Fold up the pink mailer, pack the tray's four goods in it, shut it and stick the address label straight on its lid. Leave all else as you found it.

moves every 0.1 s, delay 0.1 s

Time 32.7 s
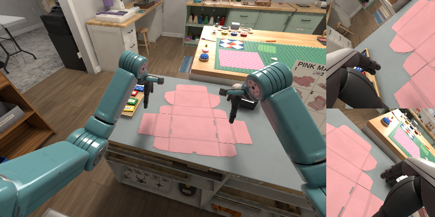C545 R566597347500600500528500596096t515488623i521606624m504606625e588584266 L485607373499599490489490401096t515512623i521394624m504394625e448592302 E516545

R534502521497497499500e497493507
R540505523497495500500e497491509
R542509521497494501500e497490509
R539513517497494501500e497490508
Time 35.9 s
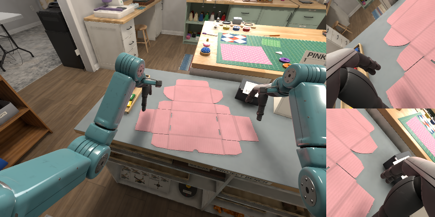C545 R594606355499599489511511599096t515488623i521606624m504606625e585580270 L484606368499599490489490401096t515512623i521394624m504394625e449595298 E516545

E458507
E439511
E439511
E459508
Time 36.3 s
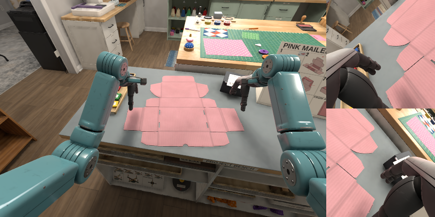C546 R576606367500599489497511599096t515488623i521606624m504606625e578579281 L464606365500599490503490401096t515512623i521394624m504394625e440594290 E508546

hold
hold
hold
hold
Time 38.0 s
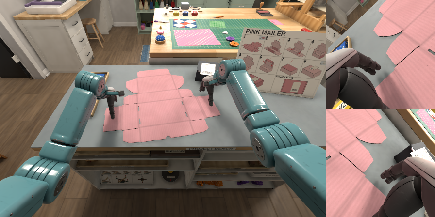C548 R555623381502599490484510598096t515488623i521606624m504606625e569580292 L445623362502599489517489402096t515512623i521394624m504394625e427596278 E500548

hold
L500500500
hold
R500504501 L499504500
R499511500 L499511499
R498514499 L499515498
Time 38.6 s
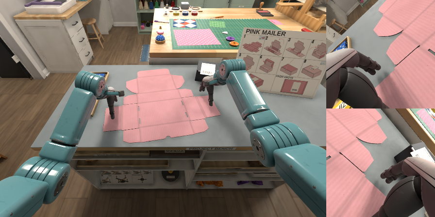C548 R555624381502599490484511598096t515488623i521606624m504606625e569580292 L445624362502599489516489402096t515512623i521394624m504394625e427596278 E500548

R499512499 L499512499
R500508499 L500508499
R500508498 L500508499
R500509499 L500509498
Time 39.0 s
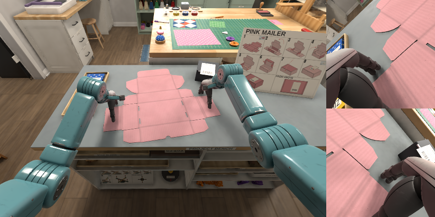C548 R554628381502600490484510598096t515488623i521606624m504606625e569581292 L445628362502599490517490402096t515512623i521394624m504394625e427597276 E500548

R501509499
hold
Lm500500501
Rm500501501
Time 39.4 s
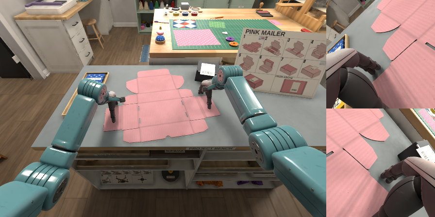C548 R554629382502600492484508598096t515488623i521606624m504606625e569582291 L445629362501600492517492402096t515512623i521394624m504393624e427598276 E500548

R501506497 L500506499
R501503494 L500504497
R501501488 L501502494m500500502
R502501481497501500500m500498501 L501501491497501499500
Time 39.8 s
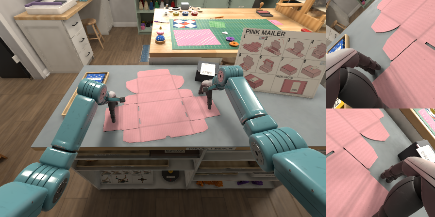C548 R554628380502600492484508598096t515488623i521606624m504609625e569583290 L445629362501600492517492402096t515512623i521394624m504392625e427598275 E500548

R502501476498503500500e516518483 L500501487m500503502
R502502473m500496501e519517481 L500501483498502500500m500506501
R501502473498503500500e515516481 L501502481498503500500m500506501
R501502473498503500500m500496501 L501502481498504500500m500506501
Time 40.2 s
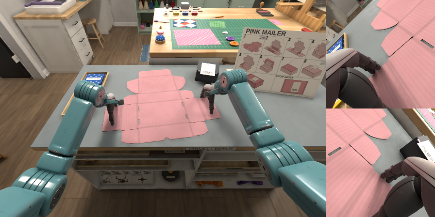C548 R555628371502600491486509599096t515488623i521606624m504608625e575590283 L445628357501600491515491402096t515512623i521394624m504391626e425600272 E500548

R501502473499503500500 L500502481498503500500m500505500
R501502473499502500500 L500502481498503500500m500505500
R502502472498502500500 L501502481499503499500
R502502473498503500500m500497500 L501502481499503499500
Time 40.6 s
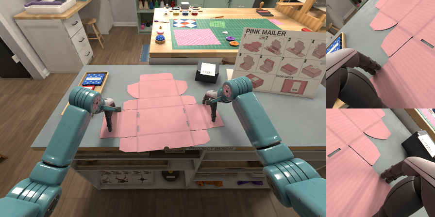C548 R555628360501600491490509599096t515488623i521606624m504607626e579597274 L445628349500600490510490401096t515512623i521394624m504394625e423603266 E500548

R501502473498503500500 L500502481498503500500
R501502473498503500500m500497500 L500502482498503500500
R502502473499503500500 L501502482499503500500
R502502473499503500500 L501502481499504500500
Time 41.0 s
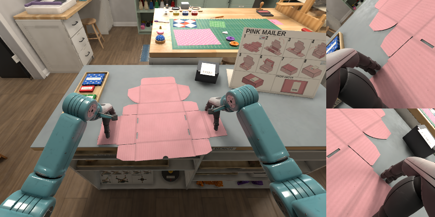C548 R556628349501600491494509599096t515488623i521606624m504606625e582601266 L445628341501600490506490401096t515512623i521394624m504394625e420605260 E500548

R501502473498503500500 L500501481498504500500
R501502473498503500500 L500501481498503500500m501502501
R501502475 L500502484499502500500
R501502477499502500500 L500502488
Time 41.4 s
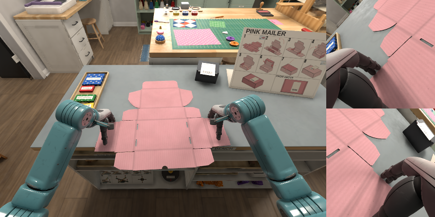C548 R556628338500600491498509600096t515488623i521606624m504606625e585605257 L445628334500599490501490401096t515512623i521394624m504394625e418607254 E500548

R501502481 L500502492m500502501
R501502486 L501502493
R501502491 L501502495
L500502497
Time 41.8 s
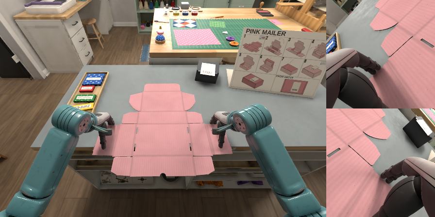C548 R556628330500600491500509600096t515488623i521606624m504606625e586607251 L445628330500600491500491400096t515512623i521394624m505393626e417608251 E500548

L500502498
Rm500498501 Lm499504500
hold
R500496507499501503500t500505501i500495501m500493500 L503495500499503500500t500499500m499502500
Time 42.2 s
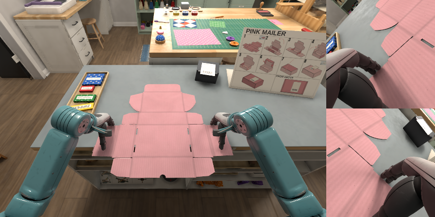C548 R556628330500600491500509600096t515488623i521606624m504606625e587607250 L445628329500600490500490400096t515512623i521394624m504394625e416608251 E500548

R501486521500502508500t500511501i500489501m500488500 L508484502500506500500t500493502i500505501m500502500
R503482530501502513500t500506502i500495501m500497500 L514481501501511500500t500490502i500507502m500504500
R504487529502503516500t500516502i500490501m500495500 L520489494502515500500t500499501i500502501m500502500
R504494527503504518500t500503500i500497500 L522497489502517501500
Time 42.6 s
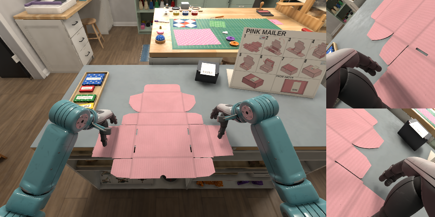C548 R557623338486599492501508600088t515496625i521598626m504598625e585605256 L449623329498600491488491401091t515505625i521399626m504397625e416607254 E500548

R504496526504504518500t500509501i500493501m500495500 L523500487502518501500
R504497526504504518500t500493498i500502499m500499500 L523500487503518500500
R504498526504504518500t500498500i500499500m500499500 L523500487503518500500
R503500526503504519500t500510500i500493500m500495500 L523501487502518500500
